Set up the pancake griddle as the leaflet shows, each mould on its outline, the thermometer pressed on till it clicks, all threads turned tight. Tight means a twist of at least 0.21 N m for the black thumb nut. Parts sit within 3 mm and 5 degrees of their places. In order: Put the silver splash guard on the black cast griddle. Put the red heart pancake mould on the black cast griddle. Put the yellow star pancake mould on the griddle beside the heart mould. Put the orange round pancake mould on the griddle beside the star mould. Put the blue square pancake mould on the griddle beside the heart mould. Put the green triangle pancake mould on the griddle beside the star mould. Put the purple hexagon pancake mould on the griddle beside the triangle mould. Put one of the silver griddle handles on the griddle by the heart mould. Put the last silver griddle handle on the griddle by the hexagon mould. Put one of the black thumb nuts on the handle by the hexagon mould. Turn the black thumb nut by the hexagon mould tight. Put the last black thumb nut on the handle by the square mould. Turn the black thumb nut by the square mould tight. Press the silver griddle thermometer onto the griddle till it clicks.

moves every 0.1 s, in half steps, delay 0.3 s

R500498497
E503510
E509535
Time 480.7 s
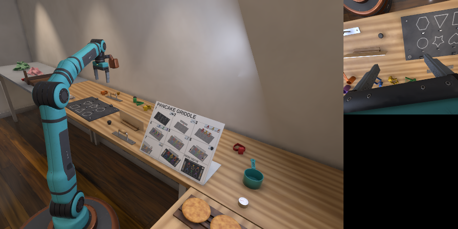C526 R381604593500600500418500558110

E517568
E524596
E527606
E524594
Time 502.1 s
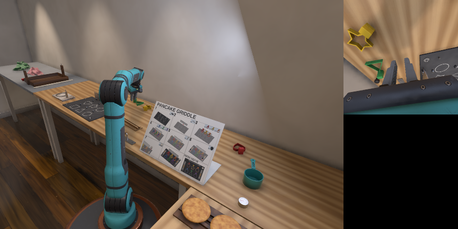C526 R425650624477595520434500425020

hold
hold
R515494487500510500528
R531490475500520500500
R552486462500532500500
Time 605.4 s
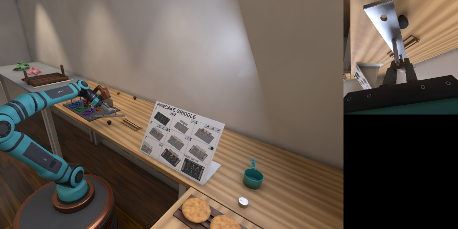C526 R397646563571569512482501598019

R429508588500450500500
R428510587500450500500
R428512587502450501500
R427514585502450501500
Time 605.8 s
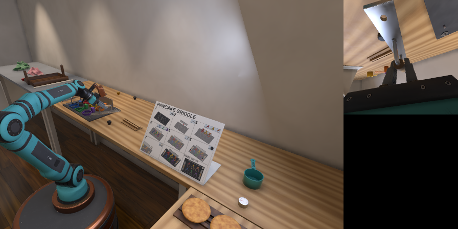C526 R386647578565569532456501590019

R431520579502454501500
R441528568500460500500
R460538547500472500500
R478540524
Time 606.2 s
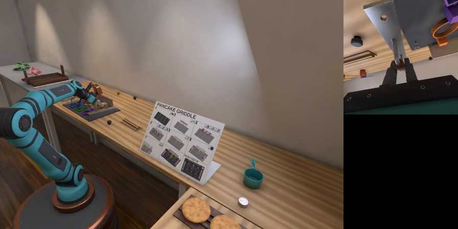C526 R374649592553570548432500574019

R491530508
hold
hold
hold
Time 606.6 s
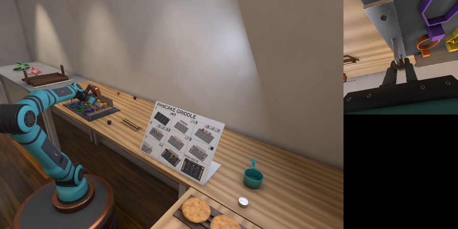C526 R369656598547570554424500565019

hold
R499504498
R499512498
R499518498
R499520498501500502500
R499518498
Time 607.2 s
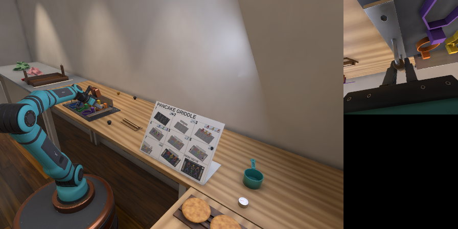C526 R369657598547570554424500565019

R499516498
R499512498
R499508498
hold
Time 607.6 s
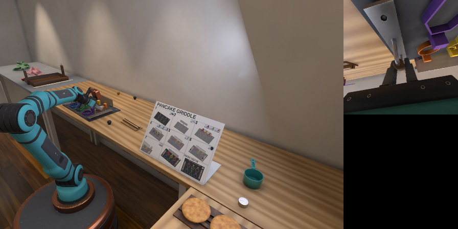C526 R369661598546570555424499565019

R499500498
hold
hold
R500500500500500500533
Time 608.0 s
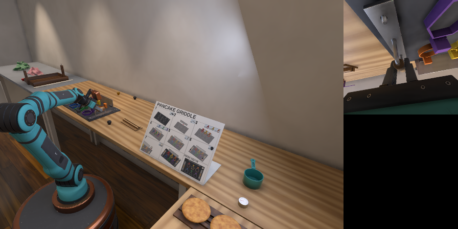C526 R369662598546569555424500565019

hold
hold
hold
R493486495
R487464488
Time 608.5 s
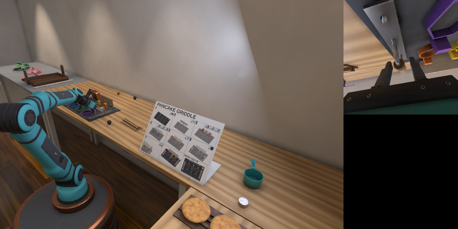C526 R369662598546569555424500565052

R489442472495500504500
R502428453488500510500
R522436442477500519500
R539454438470500526500
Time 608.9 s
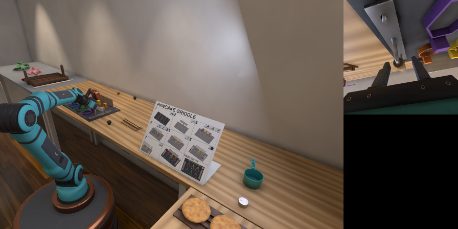C526 R368659597546570555424500565052

R550476439465498530500
R554490440464498531500
R556496439462498532500
R558502438460498531500
